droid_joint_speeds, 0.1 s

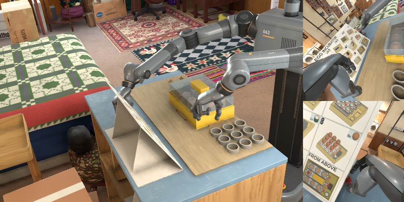R joints 61 54 -62 51 86 -42 25, 767 -399 813, 4 31 -95, 97 -23 -4, 17, tips 17 23 123, 26 69 125, 6 44 75, -13 41 66. L joints 95 49 -85 77 113 -50 -14, 696 53 973, 0 0 -100, -56 83 0, 51, tips 17 -13 124, 27 -80 124, 6 -80 125, -13 -40 67. Torso joints 562. Base. Camera 1527 763 1704, -54 -67 -51, -75 66 -9

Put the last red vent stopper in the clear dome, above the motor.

[-0.05, -0.09, -0.02, -0.07, -0.06, 0.09, 0.06, 0.81, 0.000, 0.000, 0.000, 0.000, 0.000, 0.000, 0.000, 0.000, 0.000, 0.000, 0.000, 0.000, 0.00, 0.00, 0.00, 0.00, 0.00, 0.00, 0.00, 0.48, 0.000, 0.000, 0.000, 0.000, 0.000, 0.000, 0.000, 0.000, 0.000, 0.000, 0.000, 0.000, 0.000, 0.000, 0.000, 0.00]
